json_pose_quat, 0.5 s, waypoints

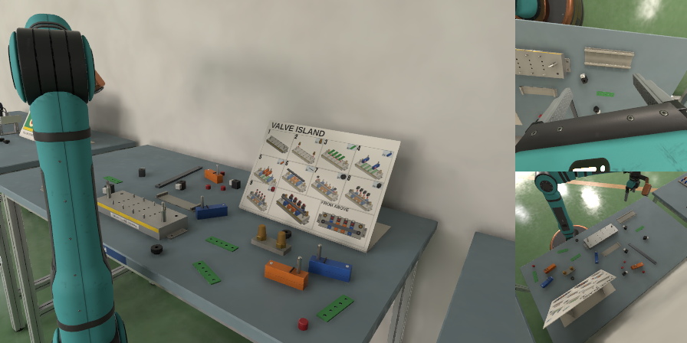R 392 425 255, 0 0 -100, -10 99 0, 110. Camera -385 -568 469, 88 37 -31, 40 -92 4
{"arm": {"position": [0.392, 0.425, 0.255], "rotation": [0.002, 0.051, -0.999, 0.000], "gripper": 0.110}}

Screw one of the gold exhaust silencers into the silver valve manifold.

{"arm": {"position": [0.390, 0.207, 0.209], "rotation": [0.000, 0.153, -0.988, 0.001]}}
